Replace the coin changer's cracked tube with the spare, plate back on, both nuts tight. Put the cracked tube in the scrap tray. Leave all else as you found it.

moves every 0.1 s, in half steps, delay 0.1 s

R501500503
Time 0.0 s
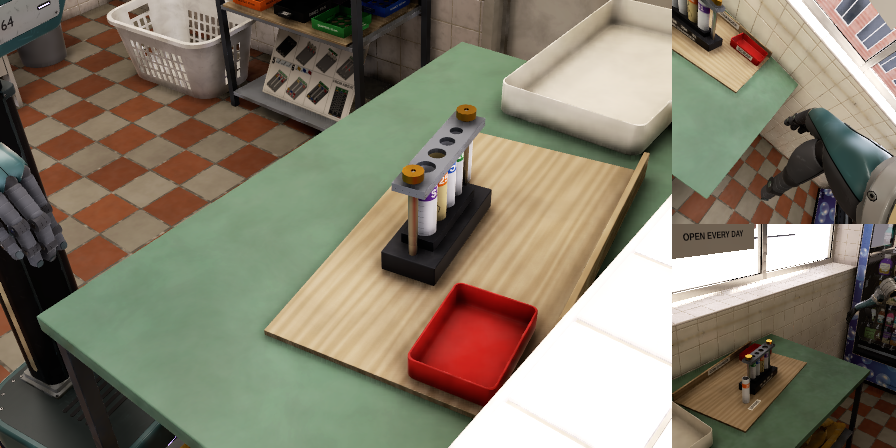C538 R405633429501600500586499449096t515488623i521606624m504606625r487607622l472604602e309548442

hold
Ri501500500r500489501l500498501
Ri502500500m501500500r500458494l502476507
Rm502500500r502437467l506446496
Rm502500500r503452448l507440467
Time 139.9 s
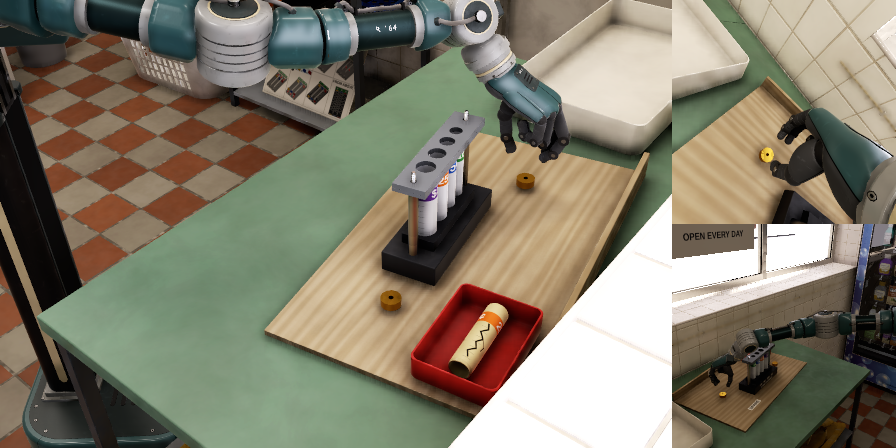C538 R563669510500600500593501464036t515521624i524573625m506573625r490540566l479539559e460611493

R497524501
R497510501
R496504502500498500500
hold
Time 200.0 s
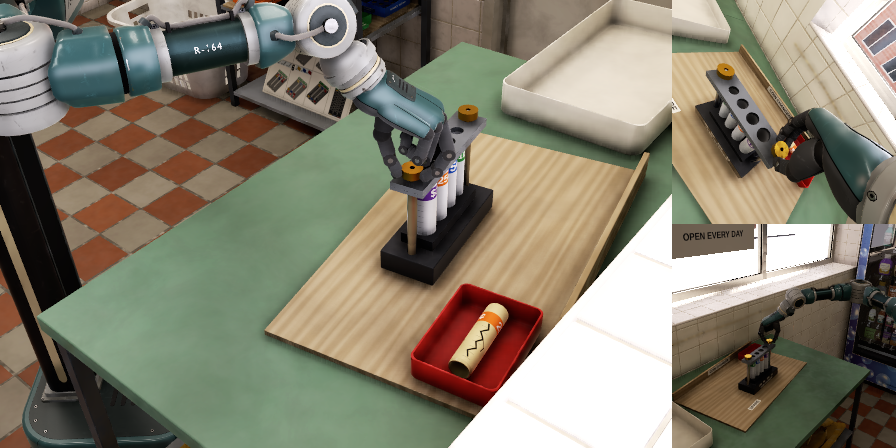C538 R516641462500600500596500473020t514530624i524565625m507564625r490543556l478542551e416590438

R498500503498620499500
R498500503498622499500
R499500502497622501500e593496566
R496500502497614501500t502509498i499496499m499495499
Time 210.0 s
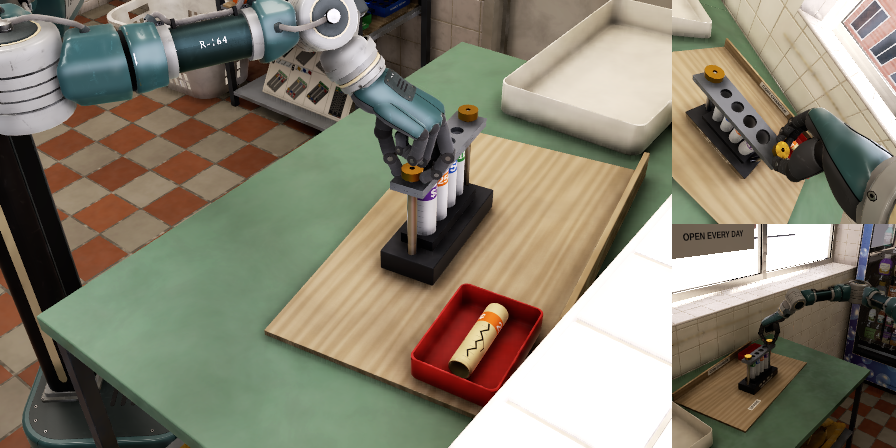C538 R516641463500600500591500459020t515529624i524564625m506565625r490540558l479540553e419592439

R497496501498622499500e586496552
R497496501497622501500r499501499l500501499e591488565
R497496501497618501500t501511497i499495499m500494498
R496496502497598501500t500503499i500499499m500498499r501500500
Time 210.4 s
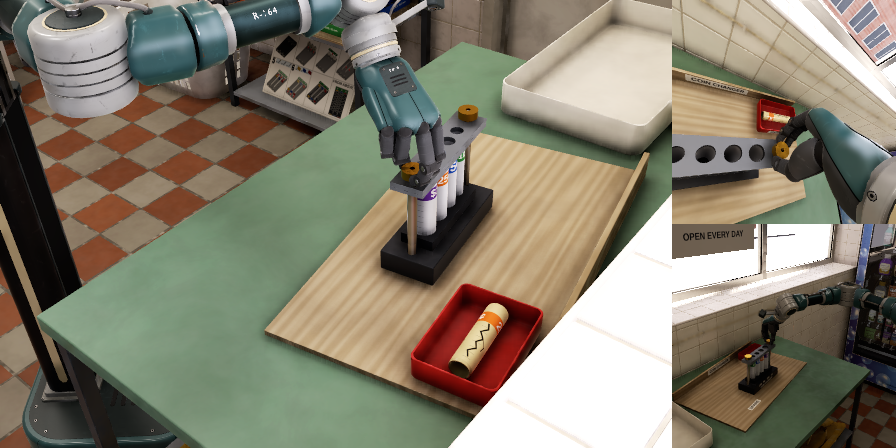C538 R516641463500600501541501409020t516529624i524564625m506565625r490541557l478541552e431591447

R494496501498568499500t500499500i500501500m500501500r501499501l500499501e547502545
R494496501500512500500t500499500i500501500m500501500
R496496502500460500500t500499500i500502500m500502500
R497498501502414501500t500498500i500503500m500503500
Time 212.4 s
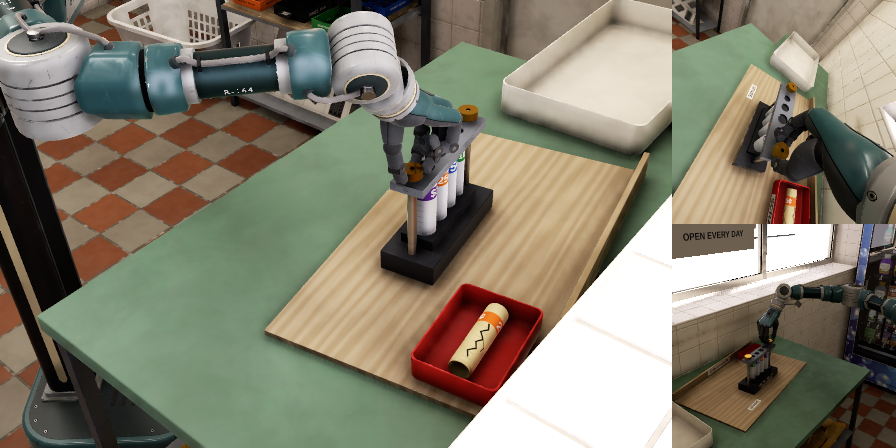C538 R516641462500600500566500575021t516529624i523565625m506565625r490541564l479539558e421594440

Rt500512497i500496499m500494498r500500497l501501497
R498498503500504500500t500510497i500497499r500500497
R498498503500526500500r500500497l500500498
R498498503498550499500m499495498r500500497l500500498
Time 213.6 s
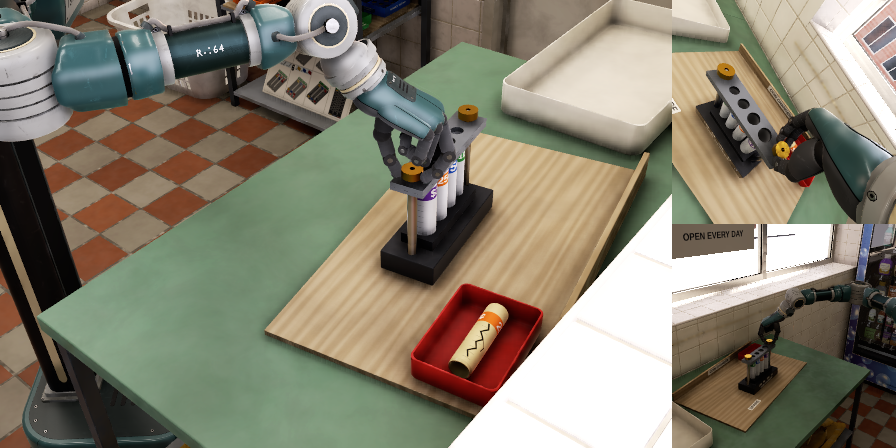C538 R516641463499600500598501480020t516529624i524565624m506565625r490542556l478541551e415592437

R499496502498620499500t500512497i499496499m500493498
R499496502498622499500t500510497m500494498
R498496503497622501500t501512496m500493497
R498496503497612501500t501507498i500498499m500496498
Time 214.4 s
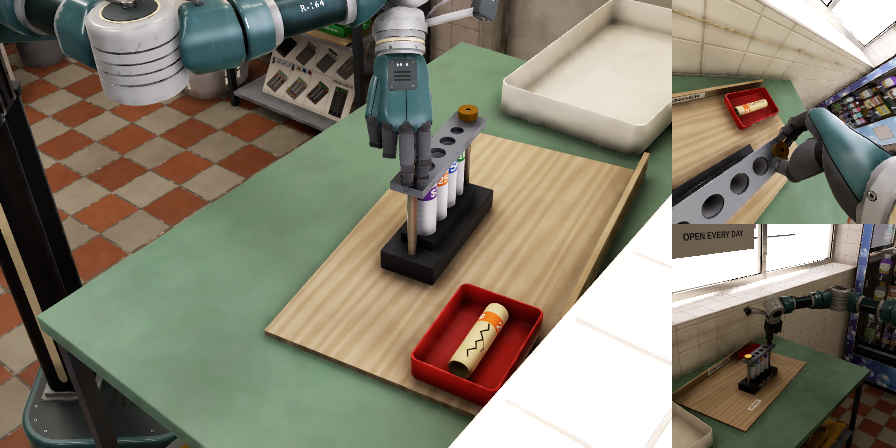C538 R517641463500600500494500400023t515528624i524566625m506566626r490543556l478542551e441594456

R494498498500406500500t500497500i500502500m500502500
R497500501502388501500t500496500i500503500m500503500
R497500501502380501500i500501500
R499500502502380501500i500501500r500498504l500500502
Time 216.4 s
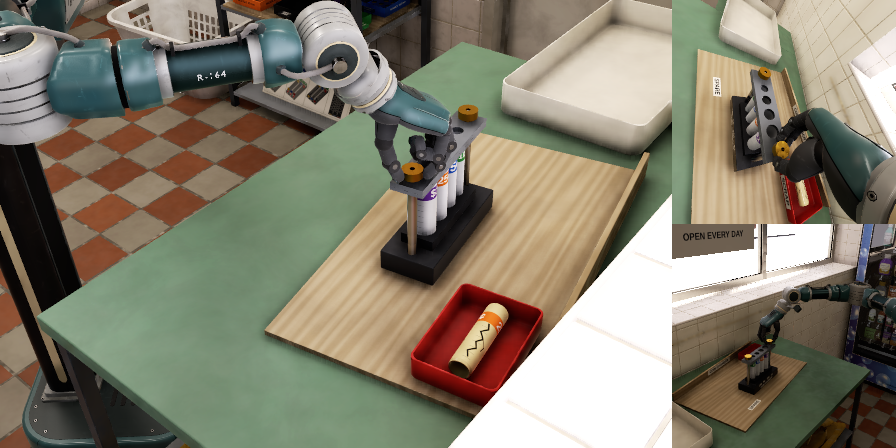C538 R516641462500600500596501529020t514530624i524565625m506565625r490540561l479540555e414593437

R499498502498594499500
R499498502498604499500r500501498l500501498
R499496502498612499500
R499496502498618499500
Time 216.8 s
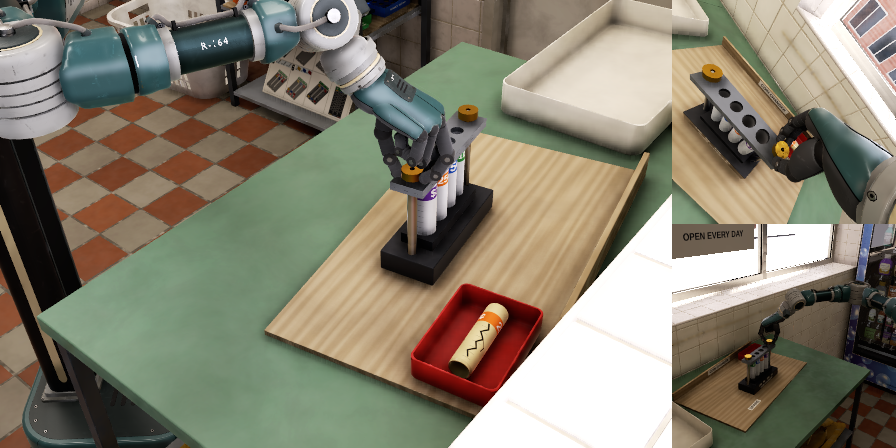C538 R516642463499600500590500457020t515529624i524565625m507565625r490541558l478540552e420592439

R499496502498622499500t503515495r500501499l500501499
R497496501498622499500e590492564
R496496502498616499500t502510497i499496499m499495498
R496494502498596499500t500503500i500499500m500499500r500499500l500499500
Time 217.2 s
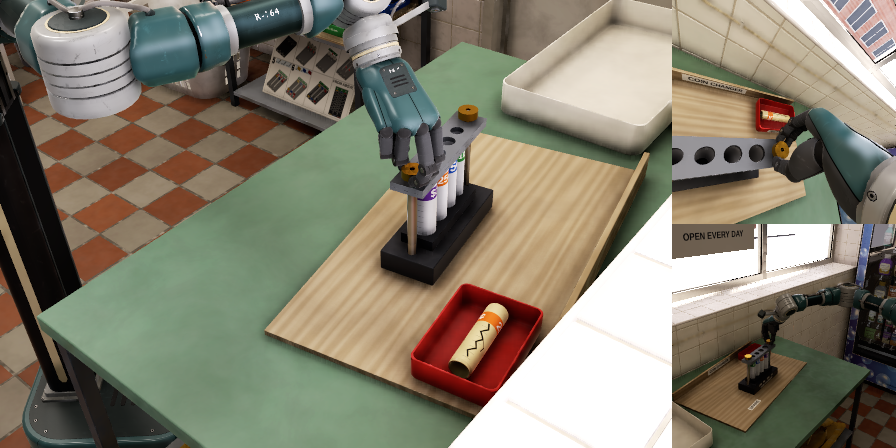C538 R516642463500600501539501408020t515529624i524564625m507565625r490541557l478541551e432592447

R496496502497564501500t499500500i500501500m500501500r500499501l500499501
R496496502499508502500t500499500i500501500m500502500
R497498501500454500500t500499500i500502500m500502500
R497498501503412499500t500498500i500502500m500503500
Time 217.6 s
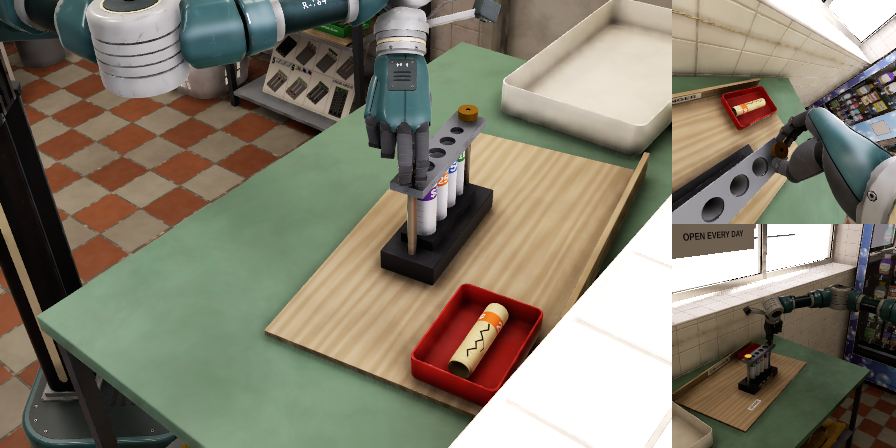C538 R516641463500600500496500400024t514527624i524566625m506566625r490541558l478540552e441592455

R497500501502390501500t500497500i500503500m500503500
R497500501502380501500t500497500i500501500
R498500503500378500500i500501500m500502500r500500502l501500502
R498498503503382499500i500501500
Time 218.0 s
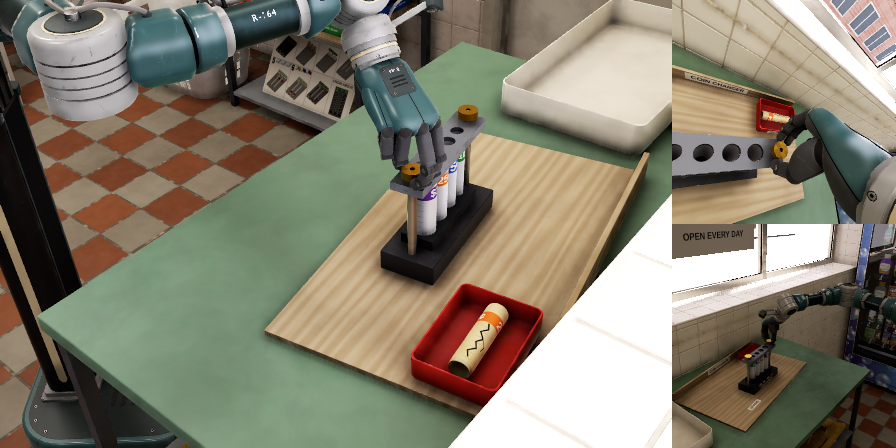C538 R516641462499600500568501426030t514524624i524569625m506570625r490541558l478540552e423593441

R498500503503386499500i500502500r500501504l501499505
R499498502503396499500r500500504l500500503
R499498502501404498500r500500502l500500503
R499498504502408497500t501505500i500496500m500495500r500499504l500499503
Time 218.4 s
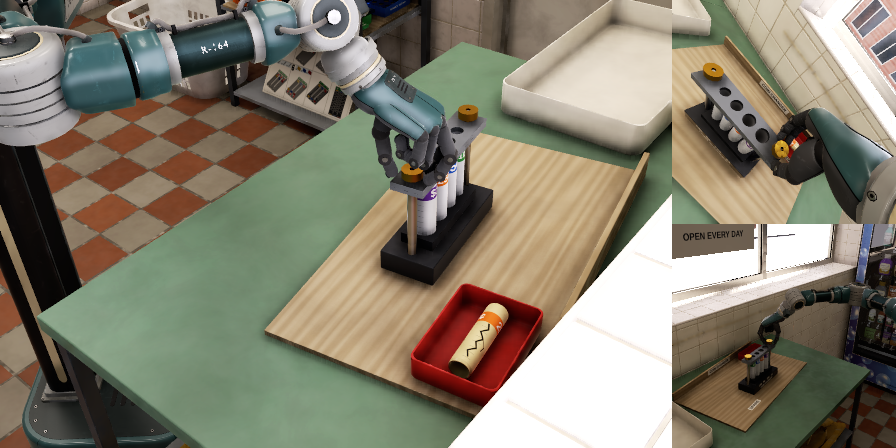C538 R516641462499600500599501485032t514523624i524570625m506571625r490541562l479540556e415594437

R498498503504410498500
R499498502503410499500t500505500i500496500m500495500e525496509
R499498502501414498500t500504500i500496500m500496500
R499496504501424498500t500505499i499498500m500497499r500500499
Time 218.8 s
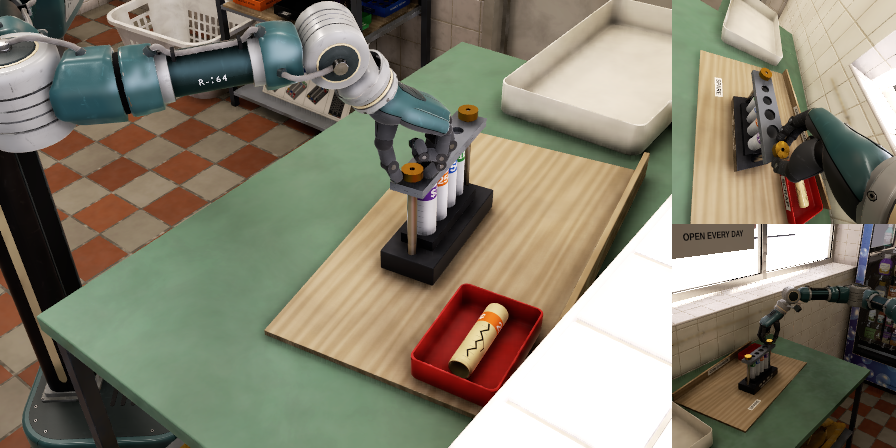C538 R516642462499600500589501545024t515528624i524567625m506566626r490540566l478539559e415595437

R497498505501446498500t501512497i499496499m500496498r500500497l501501498
R497498505500472500500t501517495i499494498m500494497
Rr500500497l501501497
Rt501517495i499492498m500492497r500500497
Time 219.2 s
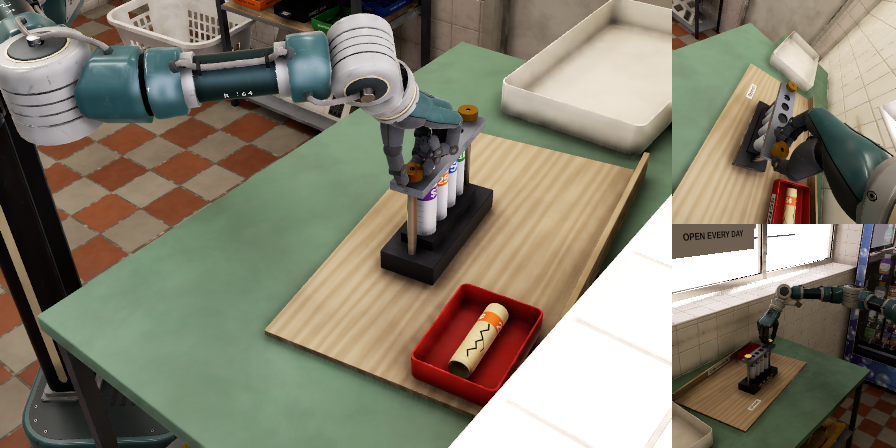C538 R516642462500600500565500576020t515529624i523565625m506565625r491540563l479540558e421595440

Rr500500497l500500498
R497496505500506500500i499493498r500500497l500500498
R497496505500528500500r500500497l500500498
R498498503498554499500
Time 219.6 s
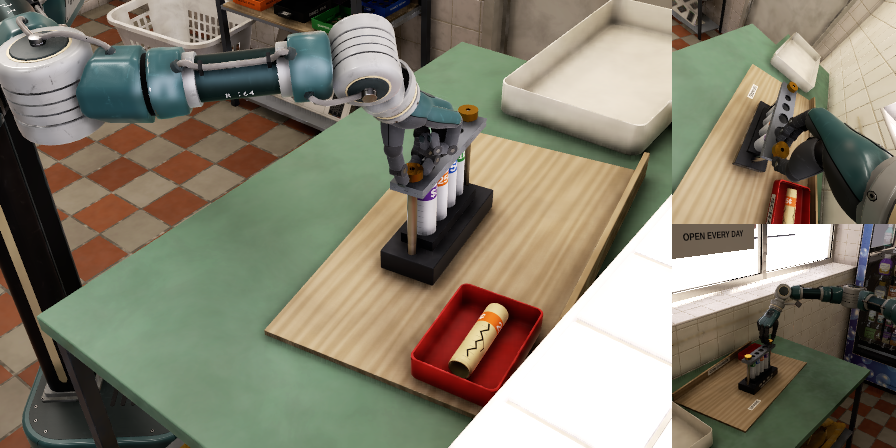C538 R516641462500600500567500574020t515529624i523564625m506564625r491540560l479540555e420595440

R496498502498574499500r499501498l500501498
R496498502498584499500
R498498503498586499500
R498498503498588499500r500501499l500501498
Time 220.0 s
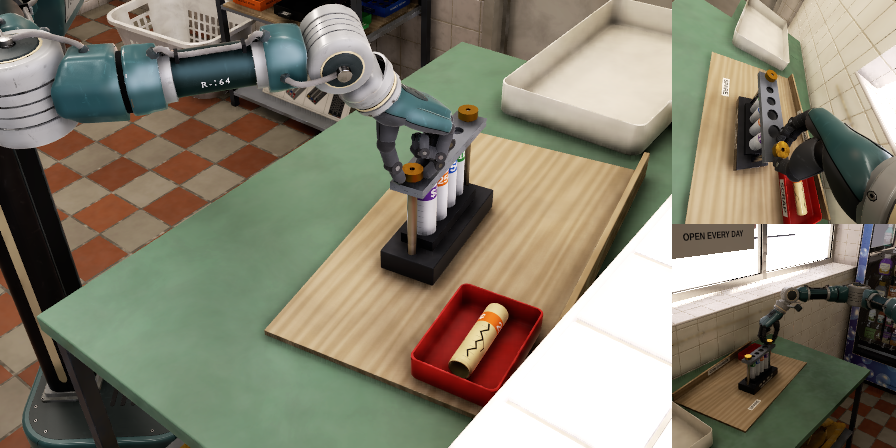C538 R516641463500600500595500532020t514530624i524564625m507565625r490541557l478541552e413594436

R498498503498590499500
R498498503498596499500
R498496503497606501500t504517495m499491497r500502499
R498496503497614501500
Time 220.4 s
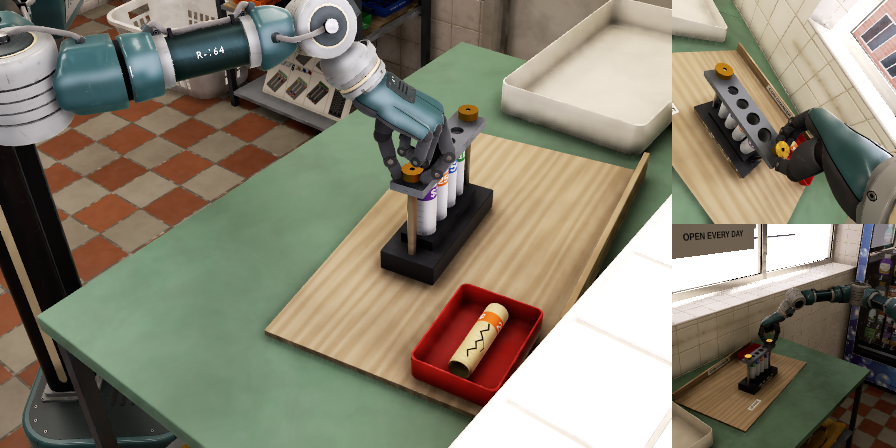C538 R516642463500600501595500470020t514530624i524565625m507565625r490541556l478542551e417593438

R498496503497620501500
R498496503496622499500
R498496503496622499500
R496496502497612501500t501508498i499496499m500496499
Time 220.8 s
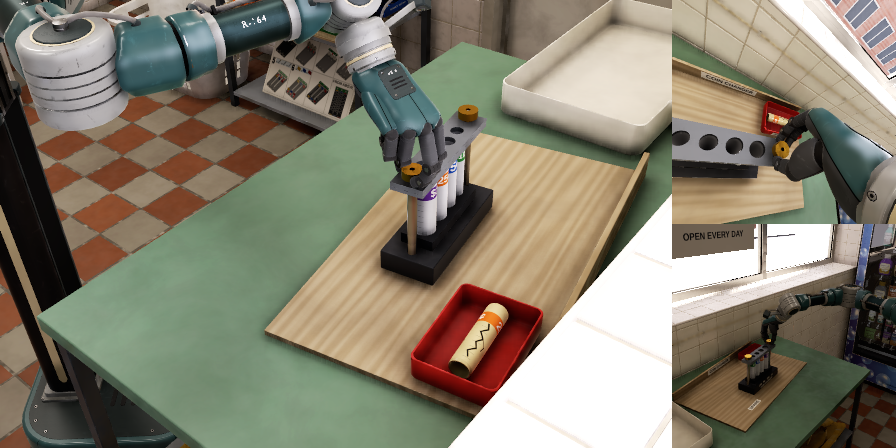C538 R516642463500600501552501415020t515530624i524565625m506565625r490543556l478542551e429594445

R496496502499592502500t499500500i500499500m500499500
R496494502499548502500t500499500i500501500m500501500
R496494502499492502500t500499500i500502500m500502500
R496496499500440500500t501498500i500502500
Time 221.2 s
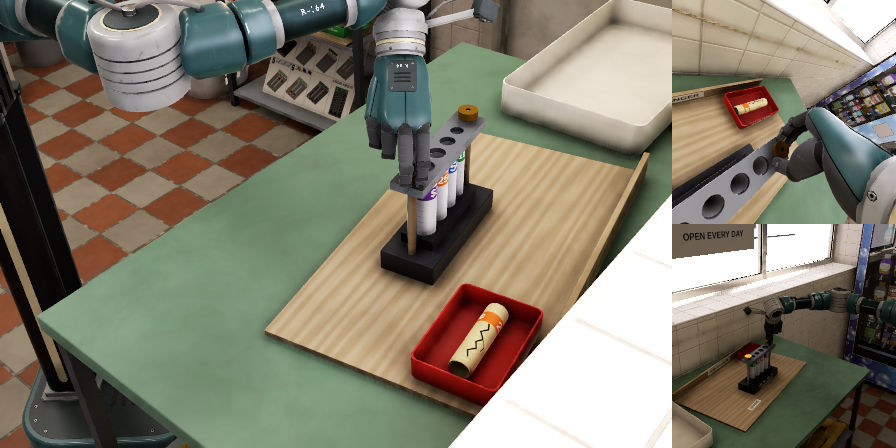C538 R517642463500600500494500400023t514528624i524566625m506566626r490543556l478542551e441596456

R497498498500404500500t500497500i500502500m500502499
R498500499500384500500t500496500i500503500m500503500
R499500502502378501500i500501500m500503500
R498500503502380501500t500498500i500501500r500499502l500499501
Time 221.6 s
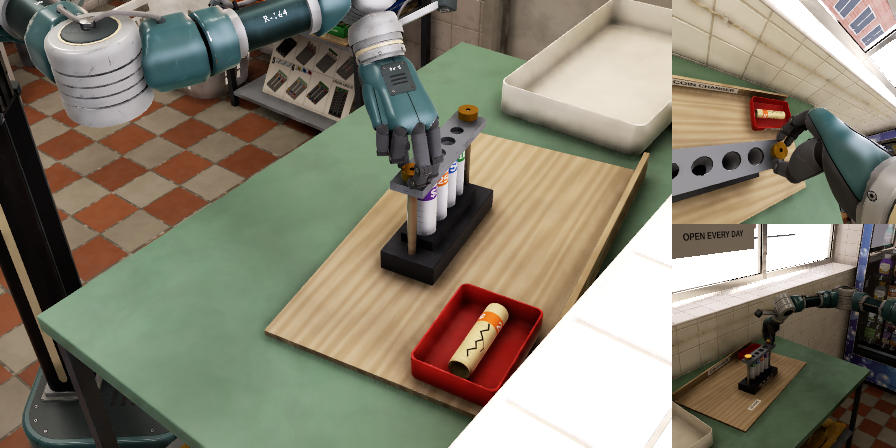C538 R516641462500600500548500412029t515525624i524569625m506569625r490543556l478542551e430595446

R498500503502384501500r500498506l501498505
R498498503501390498500i500501500r500499505l500498504
R499498502503400499500r500499503l500500504
R499498502503406499500t501501500i500499500m500499500r500499506l500499504
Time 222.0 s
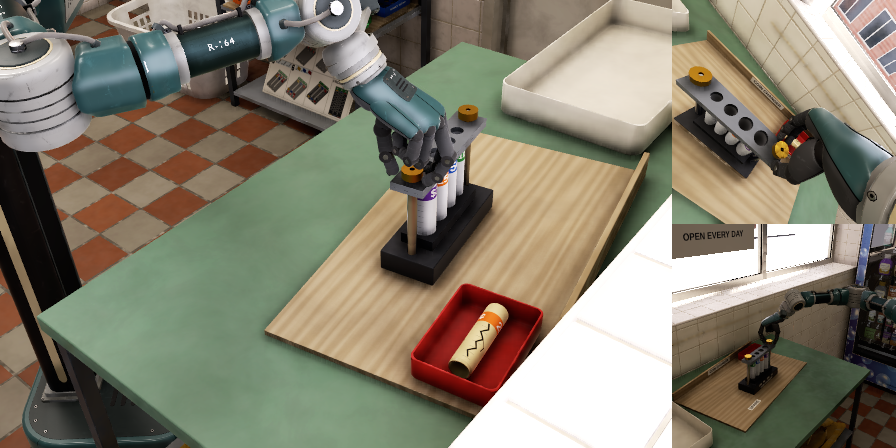C538 R516641463499600499596501473032t514523624i524570625m506571626r490541561l478540554e416596438

R499498502503408499500t501506500i500495500m500494500r500499505l501499504
R499498502504410498500l501499503
R499498502503412499500t500505500i500495500m500495500e527480510
R498500503501418498500t500503499i500499500m500498499
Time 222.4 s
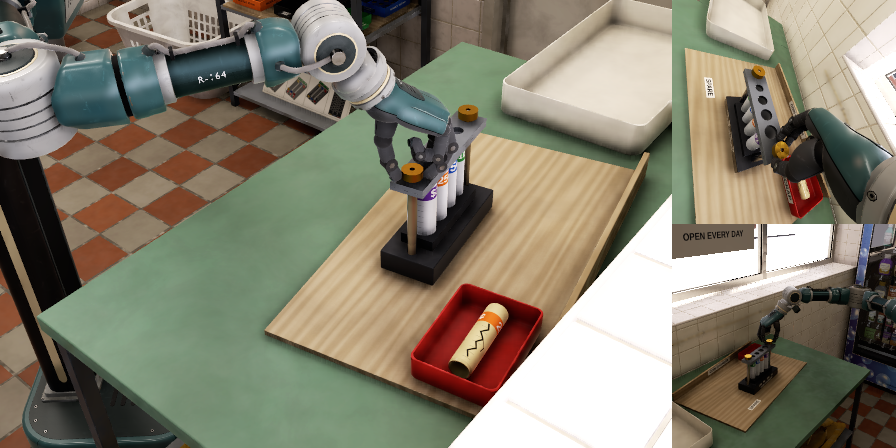C538 R516641462499600500594501535024t515527625i524567625m506566626r490540566l479539559e414597437

R498494503501432498500t500509497i499497499m500496498r500500498l500501498
R497498505501476498500t500514496i499494498m500494497r500500497l501500497
R498498503500528500500t500511497i499496499m500496498r500500497l501500497
R496496502498566499500t500513497i499495499m500495499r500500497l501500497
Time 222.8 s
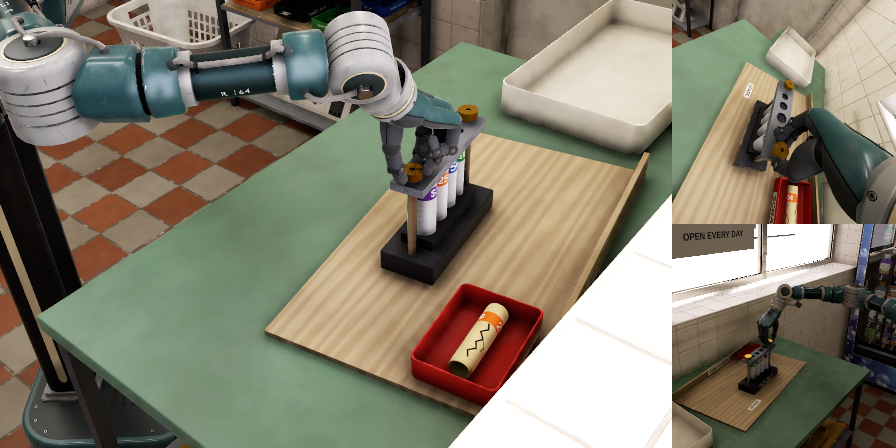C538 R516641462500600500573500568021t516528624i524564625m506564625r490540564l479539557e418595439

R496496502498582499500t501512497i499496499r500500497
R498498503498588499500r500500497l500500498
R499498502498590499500i499494498m500493497r500500497l500500498
R499498502498592499500t502514496m500492497l500500498
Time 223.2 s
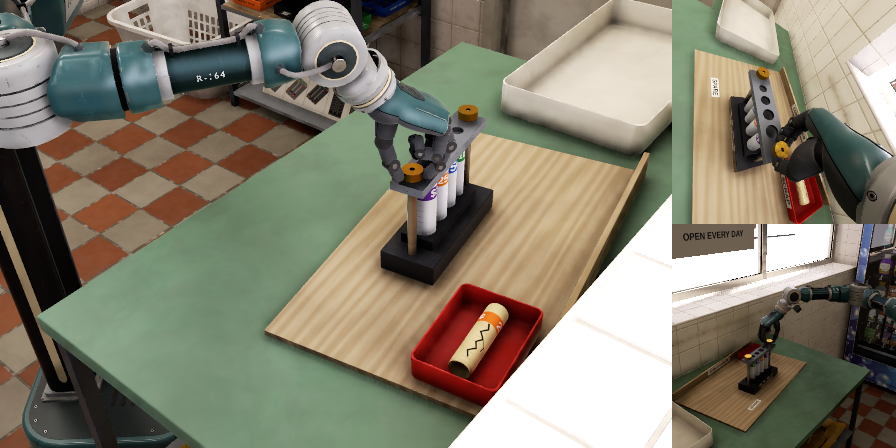C538 R516641463500600500596500527021t514529624i523565625m506565626r491540561l479539554e413594436

R499498502498596499500t503516495i499493498r500501497l500501498
R499498502498606499500m500492497
R499496502498614499500l500501499
R499496502498620499500r499501499l500501499
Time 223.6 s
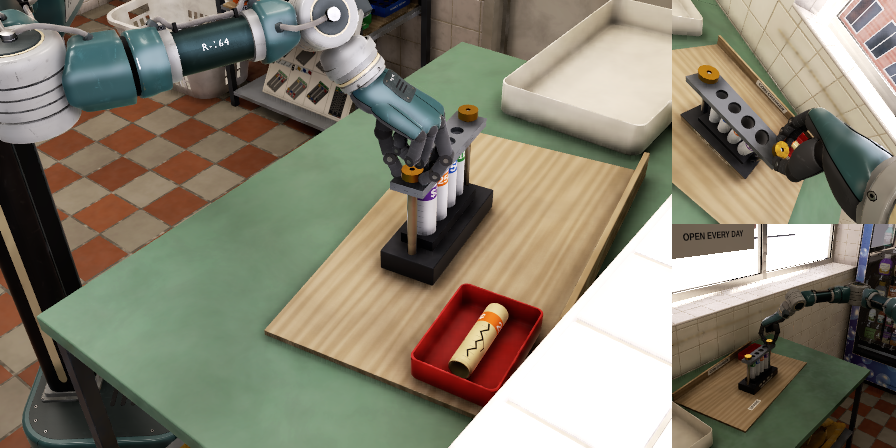C538 R516641463500600500593500463020t515530624i524565625m506565625r491541557l479540552e417593438

R499496502498622499500
R499496502498622499500
R497496501497612501500t501509498i499496499m500496498
R496496502499594502500t500501500i500499500m500499500
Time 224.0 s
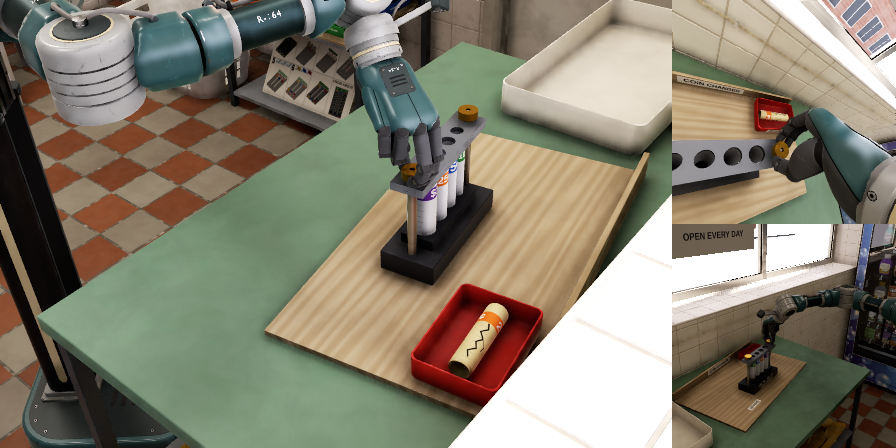C538 R516642463501600500526500403020t515529624i524564625m506565625r490541556l478541551e436595451

R496496502499554502500t500499500i500501500m500501500
R496496502500496500500t501499500i500502500m500502500
R494498501502444501500t501499500i500503500m500502500
R496498499502406501500t500498500i500503500m500502500
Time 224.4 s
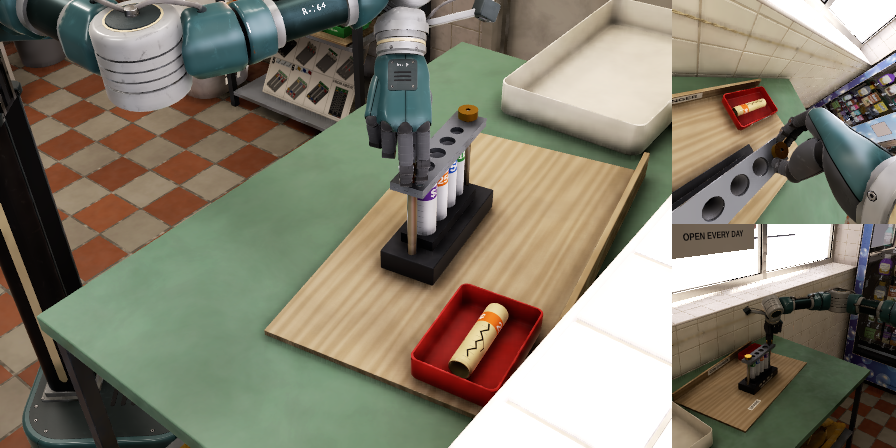C538 R517641463500600500498500400024t515527624i524566625m506566626r490541556l478541551e440596455

R497500501502388501500t500496500i500503500m500503500
R499500502502380501500i500501500
R498500503502380501500i500501500m500502500r500499502l500499501
R499500504503382499500i500501500r500499506l500498505
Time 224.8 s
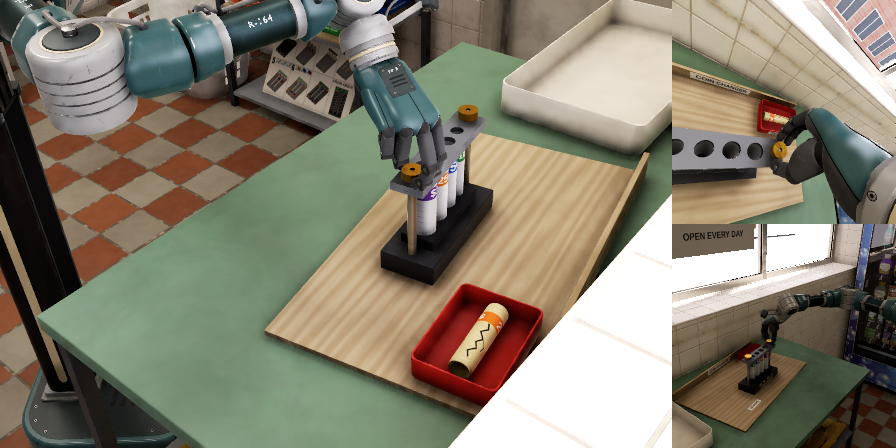C538 R516641462499600500563501423031t515524624i524569625m506570626r490541556l478541551e426596443

R498500503503388499500
R499498502504398498500
R499498502502406497500r500500502l501500502
R499498502501408498500t500505500i500495500m500494500r500500504l501500504
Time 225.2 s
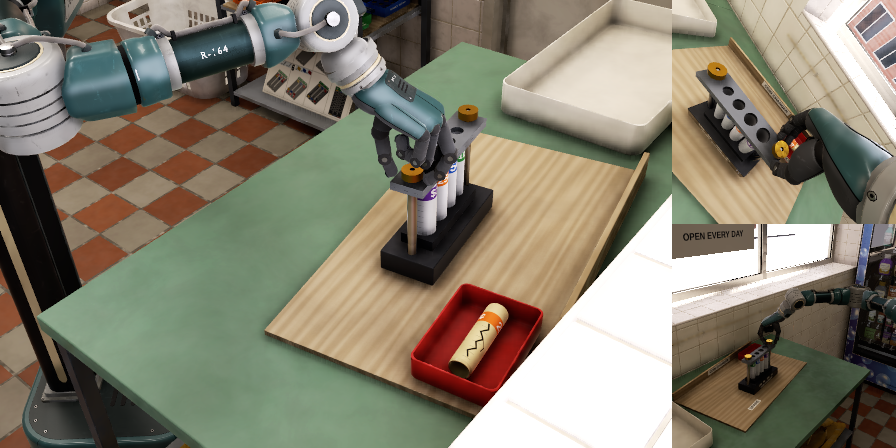C538 R516641462499600500600501496032t515523624i524570625m506571626r490540562l478539556e413597437

R499498502503410499500
R501498503503410499500t500505500i500495500m500494500e527480510
R499498504503416499500t500501500i500499500m500498499
R498494503501428498500t500506498i499498499m500497498r500500499l500500499
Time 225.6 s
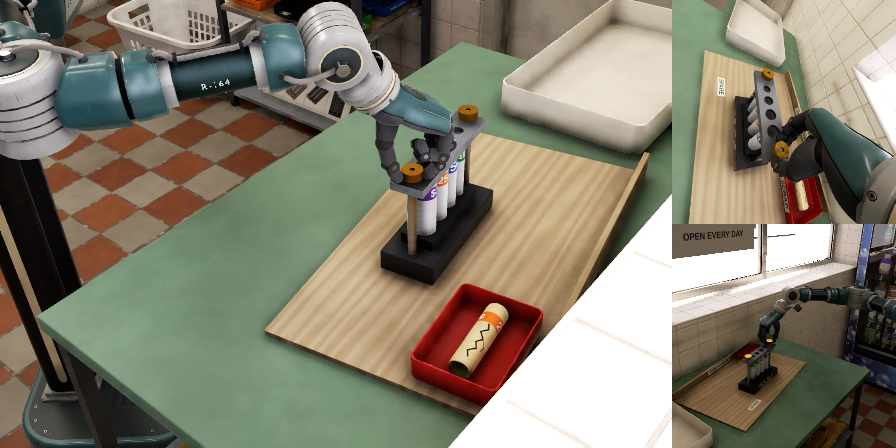C538 R516642462499600500584501554023t516527625i524566625m506565626r490540566l479539560e418594438

R496498507503452499500t500513496i499495498m500495497r500500497l500500497
R498498503501478498500t500515496i499494499m500494498l501500497
Rt500512497i500496499m500496499r500500497l501501497
Rt500510497r500500497
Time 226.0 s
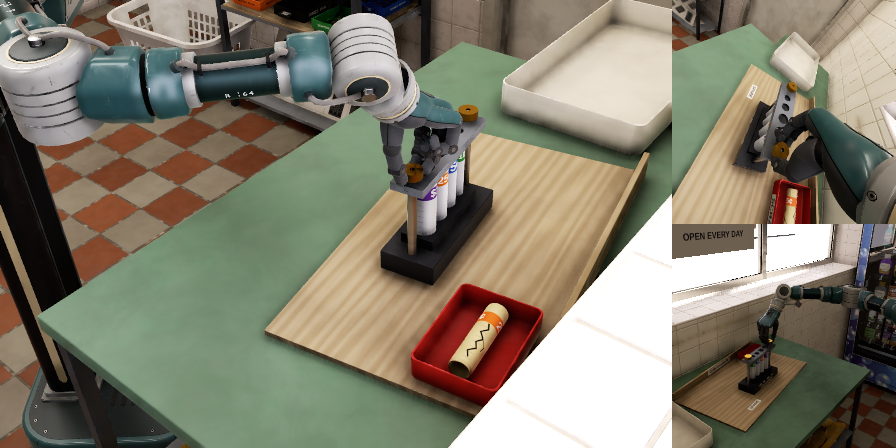C538 R516641462500600501566499575021t516528624i523565625m506564625r490540563l479539557e421596440

Rl501500498
R498498503499510502500i499497499r500500497l500500498
R496498502497532501500
R496498502498558499500r500501497l500500498
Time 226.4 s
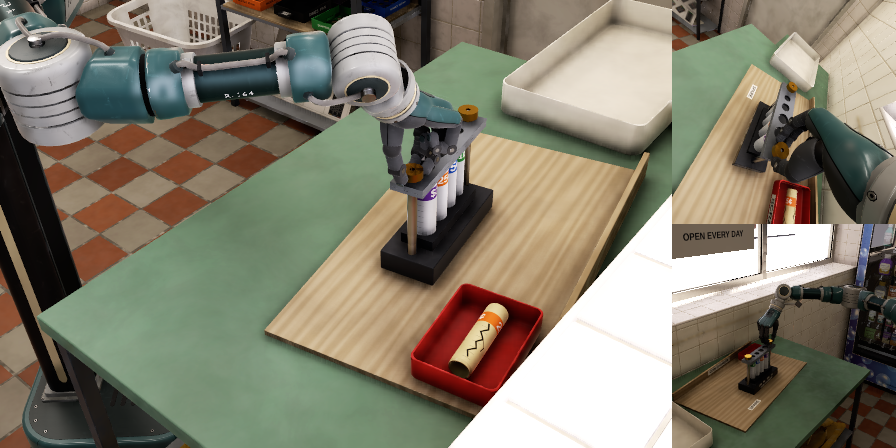C538 R516641462500600500567500574021t516528624i524564625m506564625r490540560l479540554e421596440

R497498501498576499500
R497498501498586499500r500501498l500501498
R497498501498590499500
R497498501500590500500t501510498i499496499m499494498r500501499
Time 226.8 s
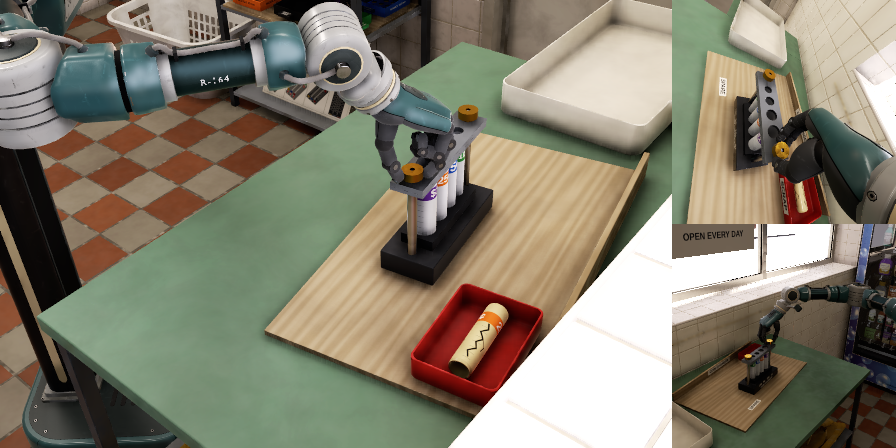C538 R516641463500600499596500528022t515528624i523565625m507565625r490541557l478540552e413594436

R497498501500592500500t501513497i499495499m499493498l500501499
R499498502498600499500t501511498r499501499
R497498501498610499500m500494498r499501499
R497498501498618499500t500509498
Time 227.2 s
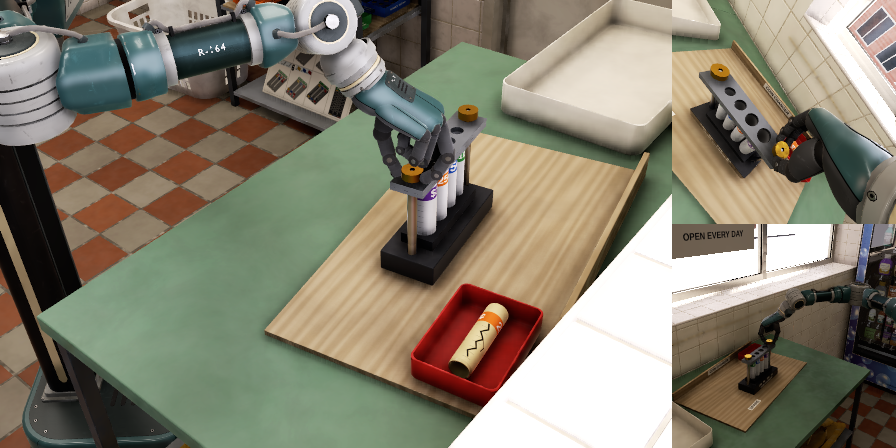C538 R516641463500600500596500473021t515529624i523566625m506566625r490542556l478541551e415593437

R497498501498620499500i500495499
R496498502497622501500
R496496502497620501500t500508498i499496499m500495498
R496496502497604501500t500503499i499499499m500498499
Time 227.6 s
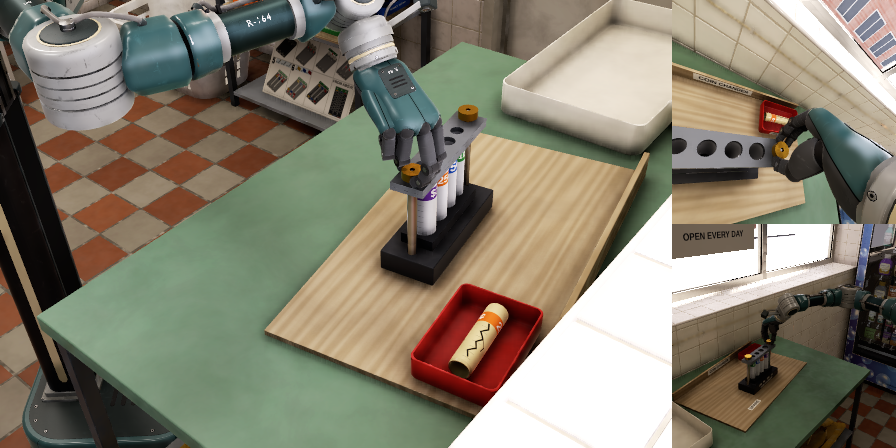C538 R516642463500600501547500412021t516529624i524565625m506565625r490543556l478542551e430594446

R496496502497580501500t501500500i500501500m500501500
R494496501500530500500t501499500i500502500m500501500
R497498501500476500500t501499500i500502500m500502500
R498500499500426500500t500498500i500502500m500503500
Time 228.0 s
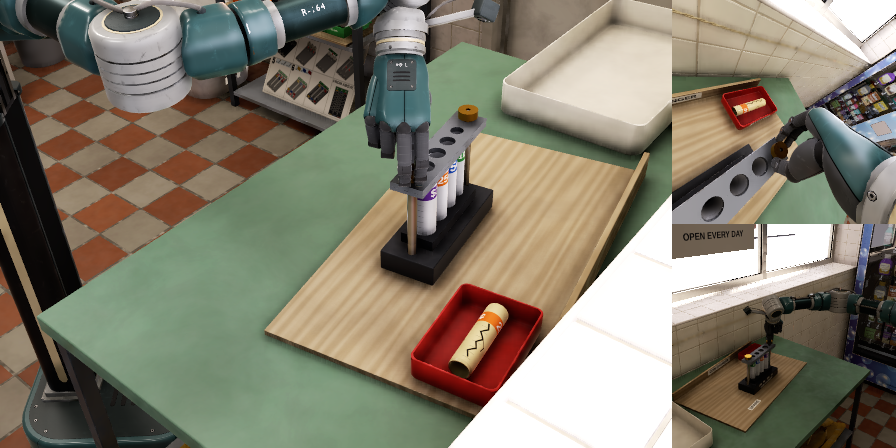C538 R516641463500600500494500400024t515527624i524567625m506566625r490543556l478542551e441596456

R497500501502396501500t500496500i500503500m500504500
R496500502502382501500i500502500
R498498503502378501500m500502500r500499502l500499501
R498498503501380498500i500501500r501497503l501497503
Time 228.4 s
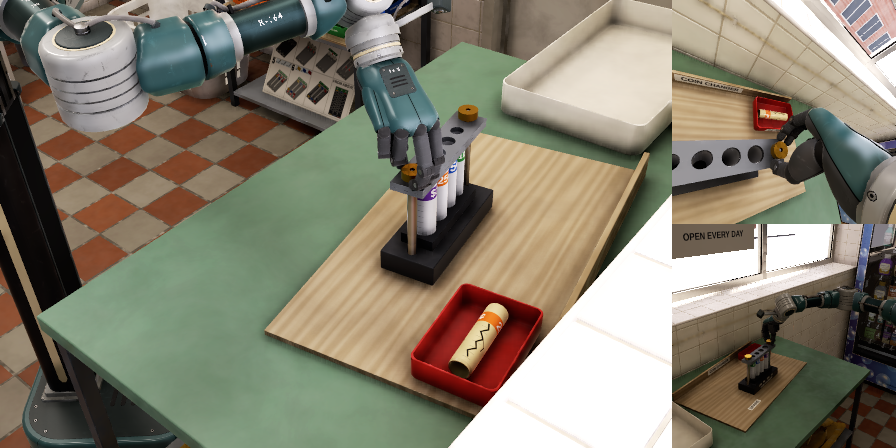C538 R516642462499600500562500421031t516523624i524570625m506570625r490543556l478542551e424596442

R498498503501384498500t499500500r500498506l501498505
R498498503503392499500r500499504
R501498503503402499500
R501496503504408498500t500502500i500499500m500498500r500500505l500500504
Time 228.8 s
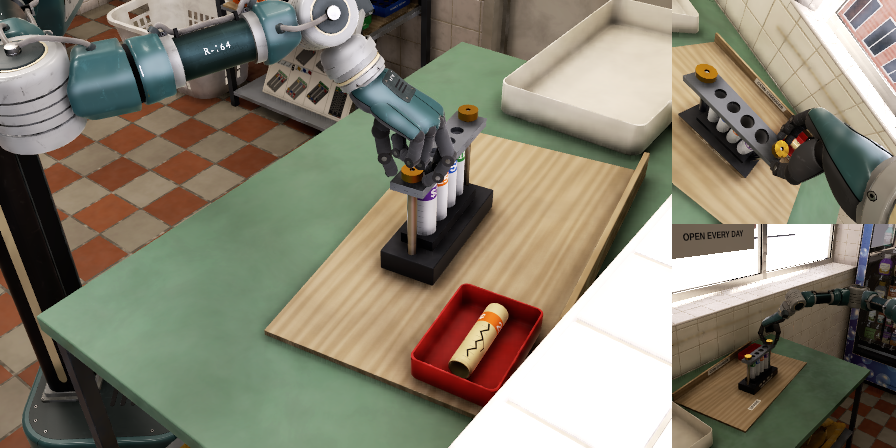C538 R516642462499600499598501478032t515523624i524570625m506571625r490540561l478539555e415597437

R499498502504408498500t500505500i500496500m500495500
R499498502501410498500t500505500m500495500
R498498503501412498500t500505500i500496500m500495500e533482512
R497498505501420498500i500496500
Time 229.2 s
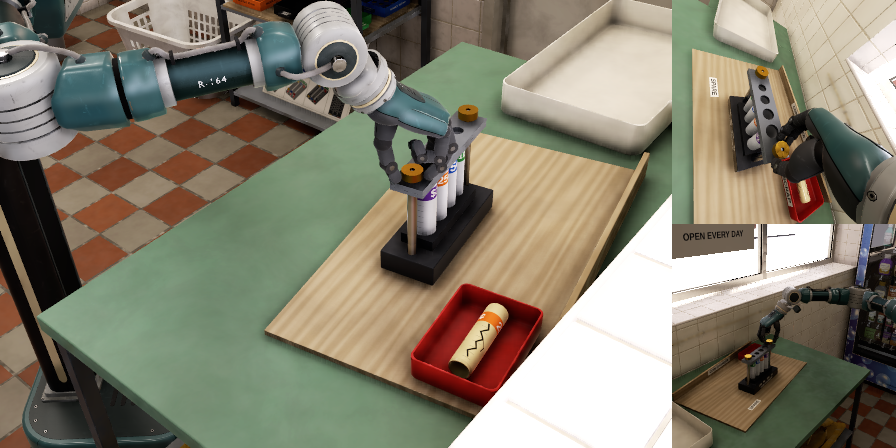C538 R516642462500600500589500546024t515527624i524567625m506566625r490540566l478539559e416597438

R499492502501444498500t500505499i500499500m500498499r500500499
R497498505500492500500t500511497i499497499m500495498r500500497l501500498
R498498503500540500500t500512496i499497499
R496498502498574499500t500513496i499497499m500495498r500500497l501501497
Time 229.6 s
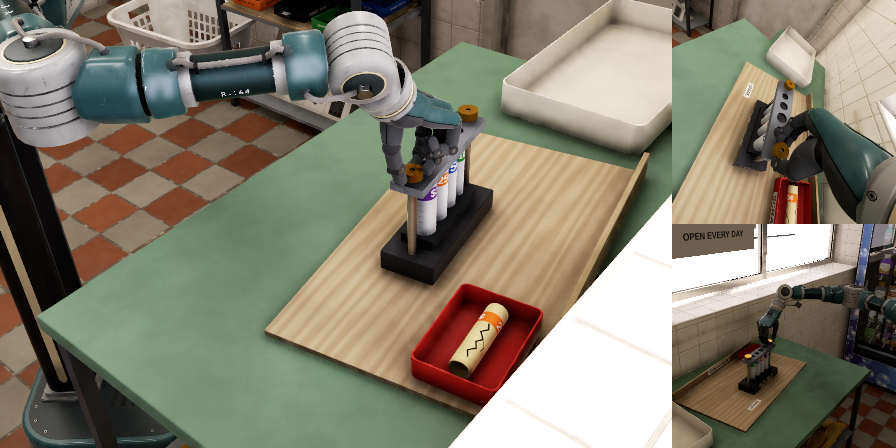C538 R516642462500600500572500569022t516528625i524565625m506565625r490540565l478539559e420596439

R497498501498586499500t500511497m500495498r500500497e466484482
R499498502498590499500t500510497r500500497l501500498
R499496502498590499500t501511497i499495499m500493498r500500497l500500498
R499496502498592499500l500500498
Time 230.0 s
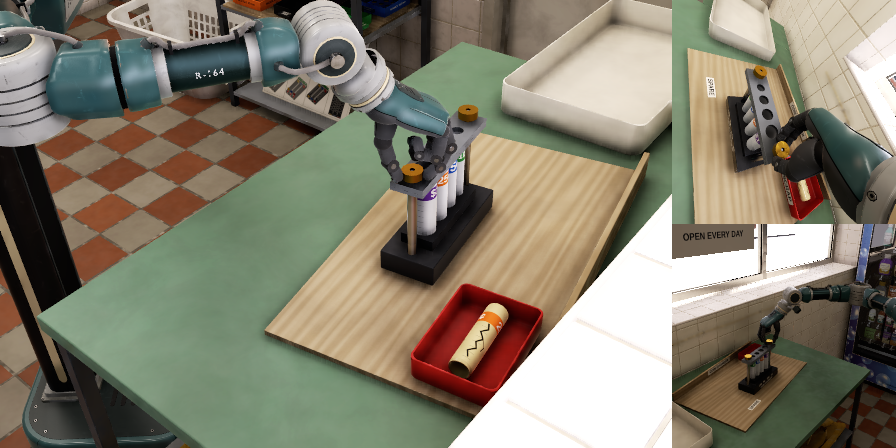C538 R516642463500600500597500522021t515529624i523565625m506566625r490540561l479540556e413593436

R499498502498600499500t501513496m499493497r500501497l500500498
R499496502498612499500t501515495i499494498m499492496l500501498
R499496502498620499500t501513496i500495498m499493497r500501498l500501498
R497496501498622499500t500512497r500501498
